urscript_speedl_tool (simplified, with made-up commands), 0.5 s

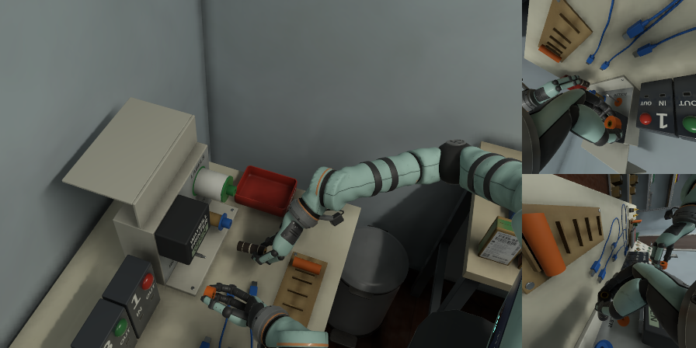R 33 907 559, -59 78 22, -35 0 -94, 15, tips 12 24 104, 18 51 106, 3 52 105. L -59 802 401, -94 -1 34, -25 -67 -70, 20, tips 12 -22 104, 18 -55 105, 3 -56 106. Base. Camera 968, 3 76 65, 100 -3 0

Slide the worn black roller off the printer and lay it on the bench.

right: speedl(in_tool([0.054, -0.056, 0.055, -0.01, 0.20, 0.00]), a=5)
right: rq_move(254)
right: set_thumb([0.000, 0.000, 0.000])
right: set_index([0.000, 0.000, 0.000])
right: set_middle([0.000, 0.000, 0.000])
left: speedl(in_tool([0.000, 0.000, 0.000, 0.00, 0.00, 0.00]), a=5)
left: rq_move(238)
left: set_thumb([0.002, 0.000, 0.000])
left: set_index([0.000, 0.000, 0.000])
left: set_middle([0.000, 0.000, 0.000])
set_base([0.000, 0.000, 0.000])
